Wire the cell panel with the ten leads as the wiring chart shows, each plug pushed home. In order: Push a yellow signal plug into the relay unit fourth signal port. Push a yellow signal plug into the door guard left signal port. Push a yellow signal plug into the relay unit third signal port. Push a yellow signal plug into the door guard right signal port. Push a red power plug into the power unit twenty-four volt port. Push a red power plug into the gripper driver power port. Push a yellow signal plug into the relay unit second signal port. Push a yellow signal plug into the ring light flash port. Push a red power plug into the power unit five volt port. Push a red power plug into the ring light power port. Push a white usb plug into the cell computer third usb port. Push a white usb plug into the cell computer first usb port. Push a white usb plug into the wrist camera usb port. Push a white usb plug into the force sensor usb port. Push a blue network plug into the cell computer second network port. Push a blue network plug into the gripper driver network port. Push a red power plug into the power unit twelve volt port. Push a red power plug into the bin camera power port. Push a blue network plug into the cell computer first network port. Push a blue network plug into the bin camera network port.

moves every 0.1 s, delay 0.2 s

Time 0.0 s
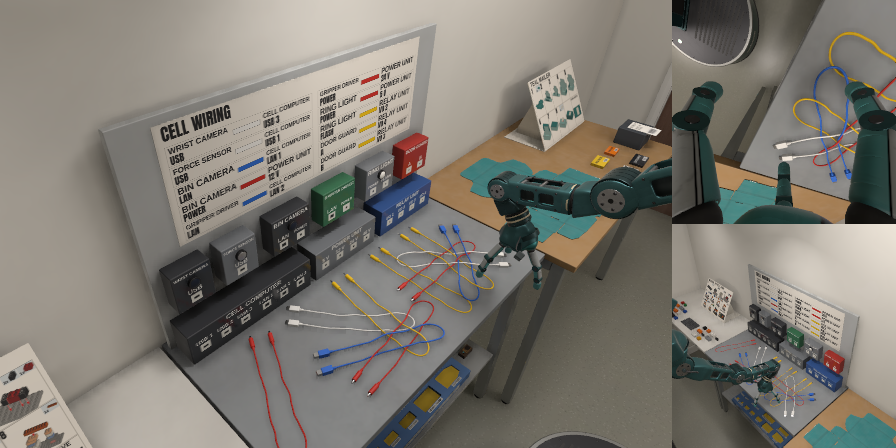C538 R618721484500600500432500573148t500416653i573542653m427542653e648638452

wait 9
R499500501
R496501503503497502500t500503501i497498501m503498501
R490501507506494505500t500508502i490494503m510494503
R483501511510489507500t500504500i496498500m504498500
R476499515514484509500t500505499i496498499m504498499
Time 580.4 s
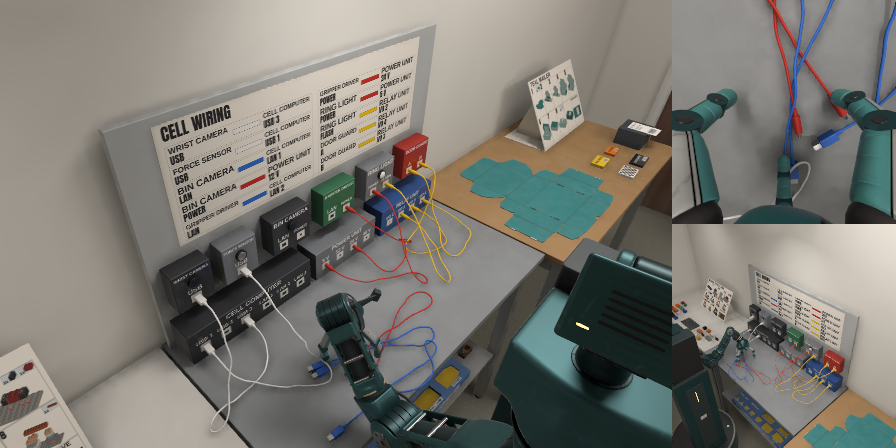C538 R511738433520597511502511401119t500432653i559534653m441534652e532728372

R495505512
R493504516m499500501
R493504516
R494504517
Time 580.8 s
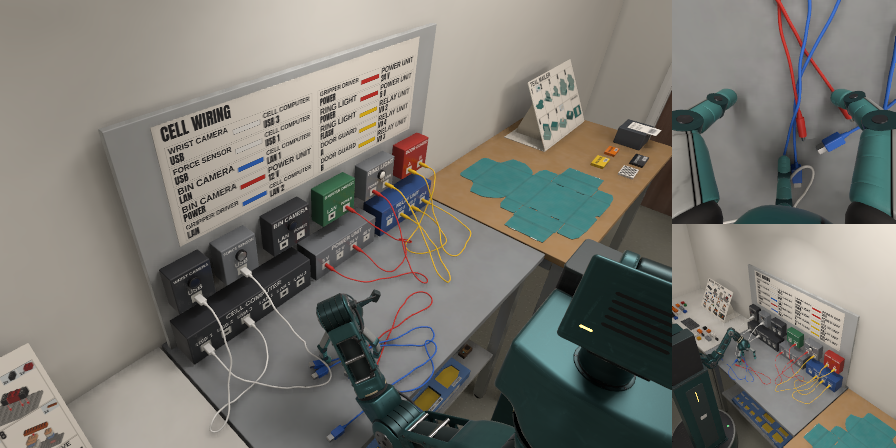C538 R510739435518598511502511401119t500432653i559534653m441534652e532727373

R494504518
R494504520m500500501
R494504523
R494504524
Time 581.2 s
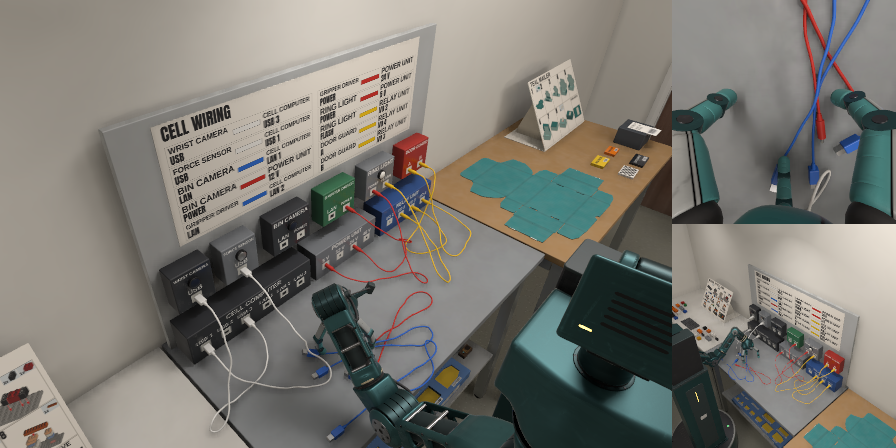C538 R507739441518598510503510401120t500432653i559534653m440535652e531723376

R494504523m502499502
R496505520
R497504514m503498501
R500501502m505497501
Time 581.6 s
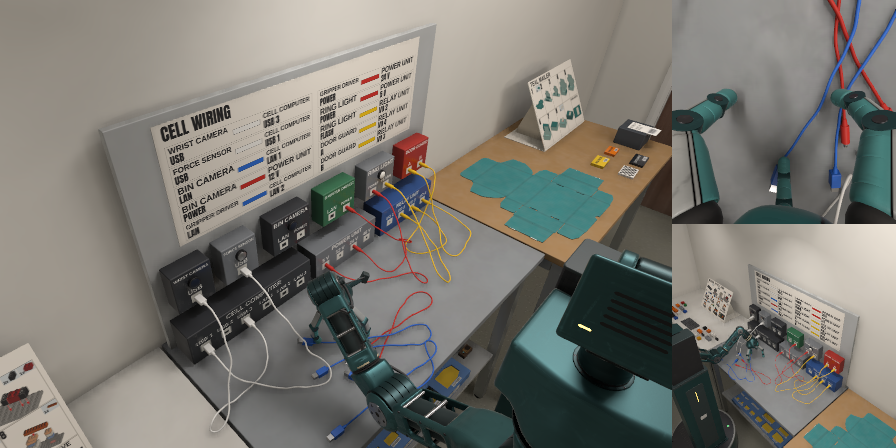C538 R504739450518598510503510401121t500432653i559534653m439535652e530716382

R502498491
R505490483m505497501
R507482478
R511483473m500500499
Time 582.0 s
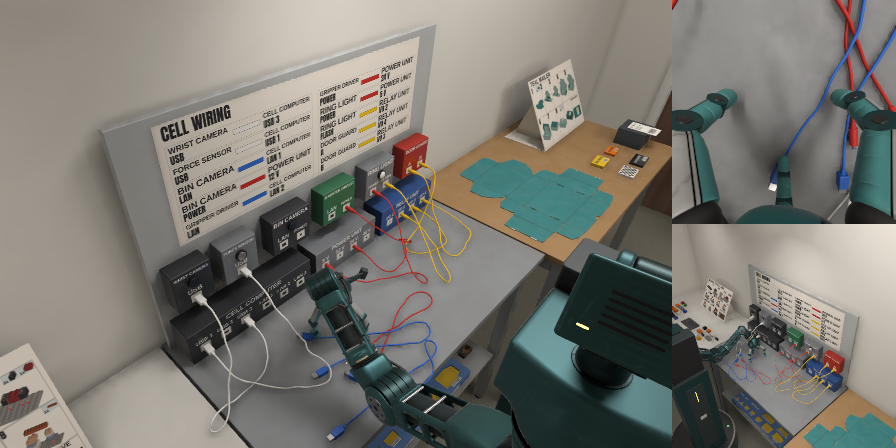C538 R504738452518598511502511401120t500432653i559534653m441534653e529716382

R514489469m498501499
R516495467
R517499466
R514500473
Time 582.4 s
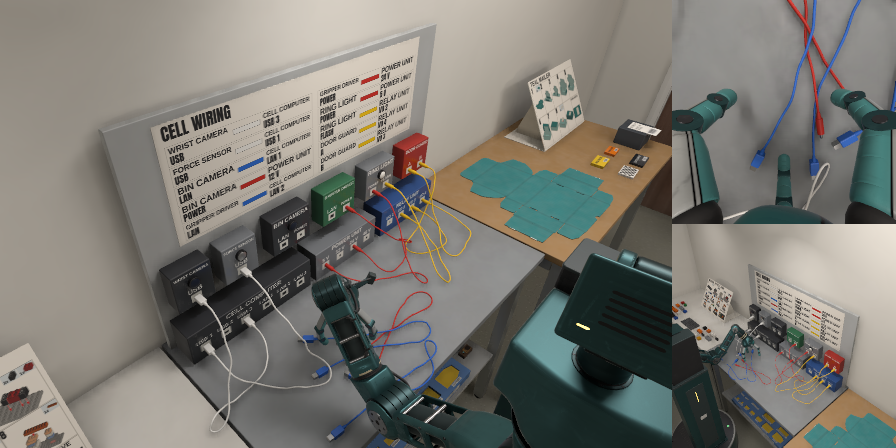C538 R509732441519597512502512401118t500432653i559534653m443533653e530721378

R509500483
R504500493
hold
R500500500
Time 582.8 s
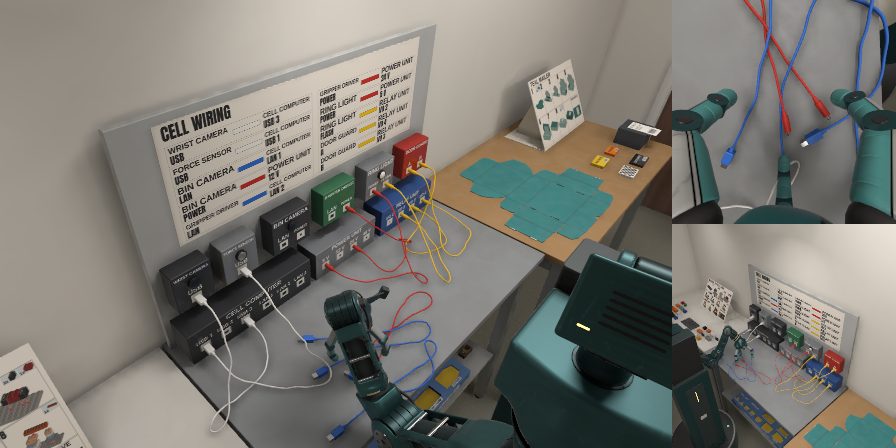C538 R515732430519597512502512401119t500432653i559534653m441534653e533727372

hold
hold
R500506500
R500512500
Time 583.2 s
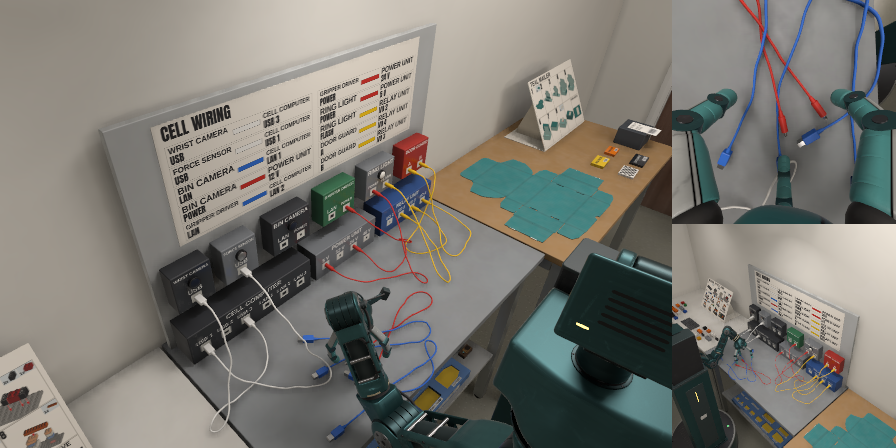C538 R515732429520597512502511401119t500432653i559534653m441534653e533728372

R501515499
R501515499
R500512500
R500508501
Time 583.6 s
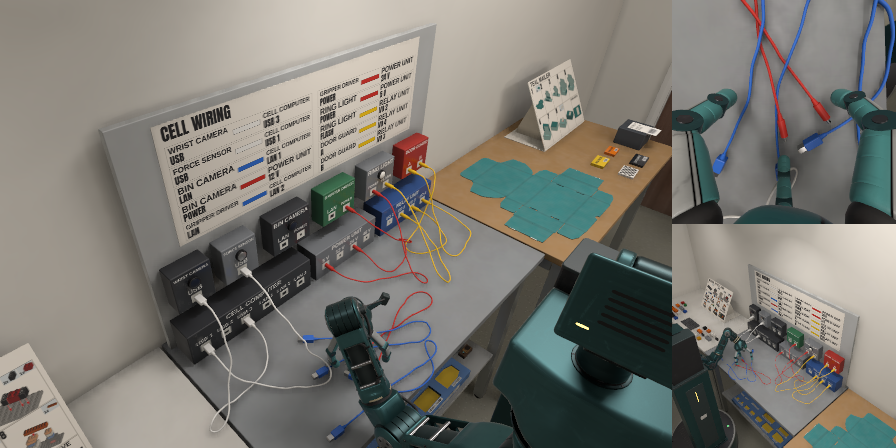C538 R516737429520597511502511401119t500432653i559534653m441534653e534730370

R498504505
R496503511
R495503515
R495502515
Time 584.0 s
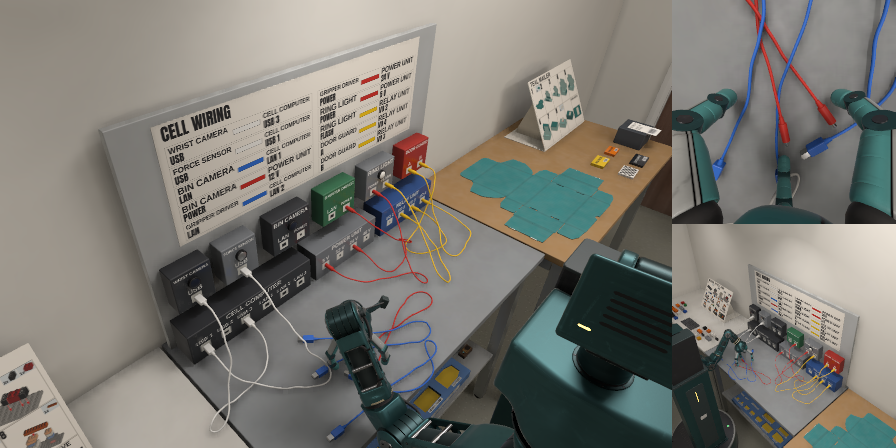C538 R515739430519598511502511401119t500432653i559534653m441534652e535731370

R495502514
R496501510
R501496502
R505489495m499500501
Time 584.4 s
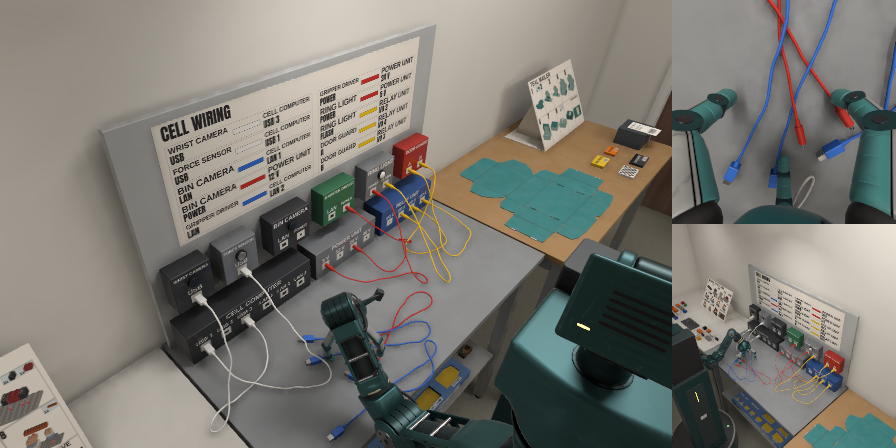C538 R513739436519598511502511401120t500432653i559534653m441534652e534728373

R506479496
R506472501
R504475504m501500500
R502483504
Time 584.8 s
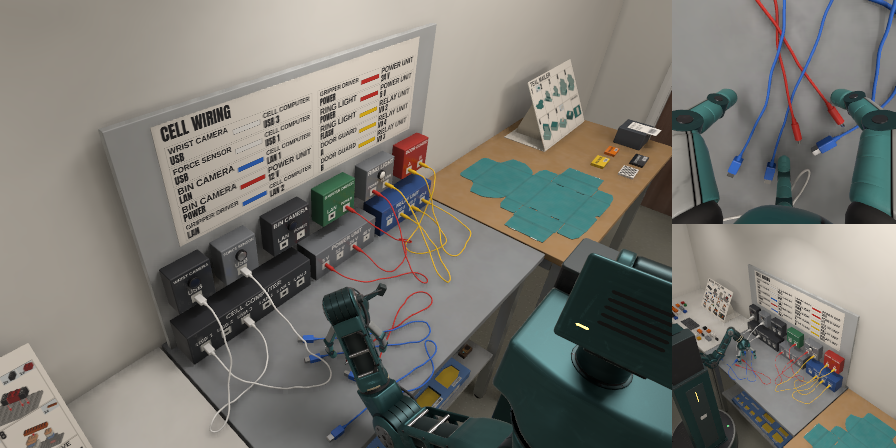C538 R514733435519597512502512401120t500432653i559534653m440535653e533726374

R501491502
hold
hold
hold
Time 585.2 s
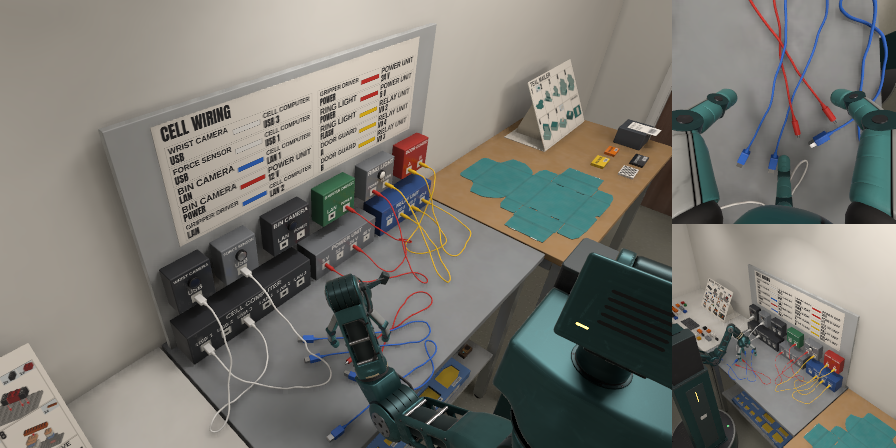C538 R515727436519597512502511401120t500432653i559534653m441534653e531722378

R499498500501505502500t500503500i498499500m501499500
R498496501502511503500t500508500i493496500m506497500
R496493501503519506500t500511500i490494500m509495500
R495490501504526508500t500509500i490494500m509495500
R495489501507532510500t500506500i490494500m509495500
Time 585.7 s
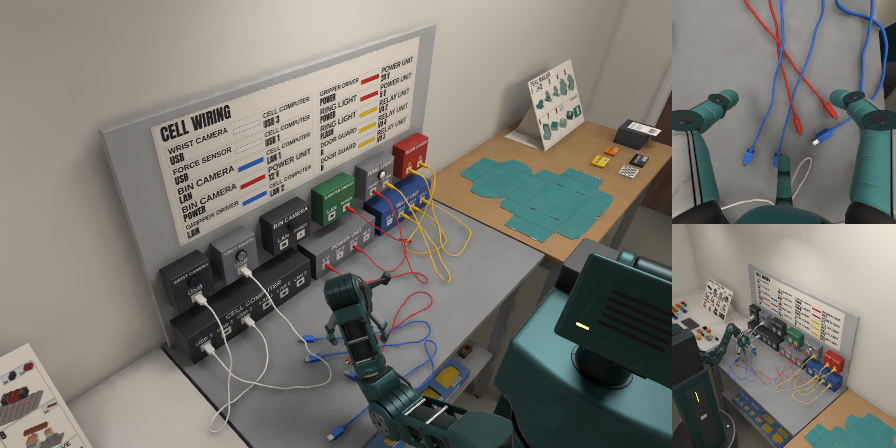C538 R515726437518598511494513401115t500435653i557533653m443533653e531721378

R495489501511534512500t500504500i490494500m510494500
R494489501517532513500t500505500i490494498m510494500
R494489500521529514500t500506500i490494493m510494496
R495490499524527516500t500508500i490494489m510494491
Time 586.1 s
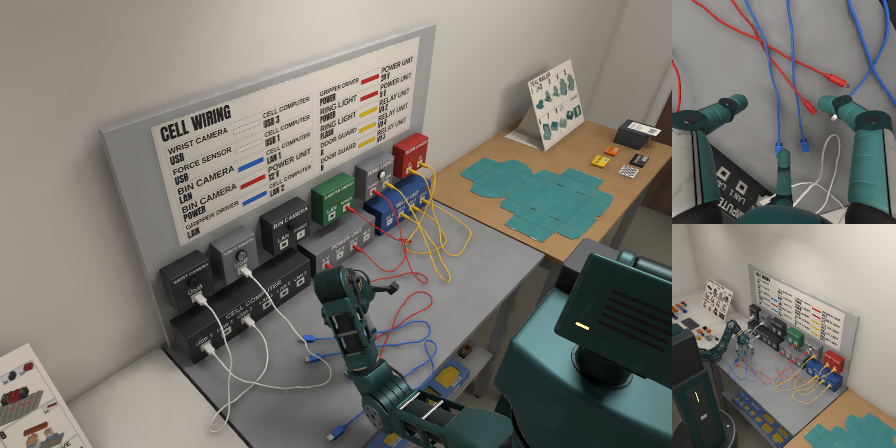C538 R512721437508598516449518416090t500445653i544526653m454527653e527717379

R495491499524524519500t500511495i489494486m510494486
R495493500523520524500t500512491i490494490m510494487
R495494500522516528500t500511488i491495495m509495492
R496496500519511532500t500512489i492495499m509495497
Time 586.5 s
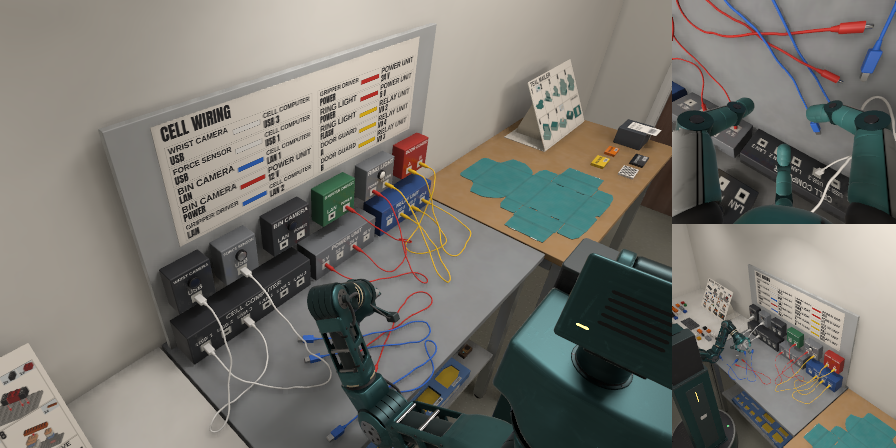C538 R510717438496588547415522452062t500454652i530517642m468519644e526721373

R497499501515508535500t500510492i495497499m505497499
R498500501511507537500t500508496i495497500m505497500
R497500501507506539500t500505499m504498500
R498501501503505539500t500504500i498499500
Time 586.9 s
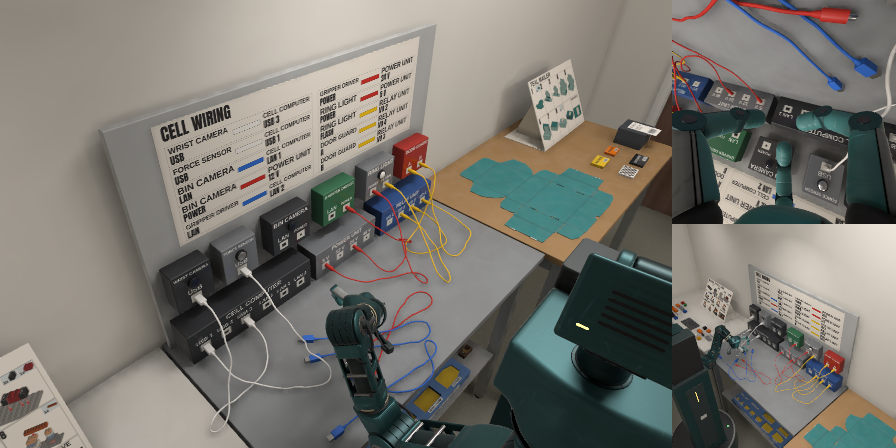C538 R507714439470563572405488471036t500470638i520512637m478513636e532731367

R499502501499504540500t500504500m502499500
R499502501495504540500t500502500
R498502501492504539500t500503499i497498498m503498498
R498502501489504538500t500502500i499500500m501500500
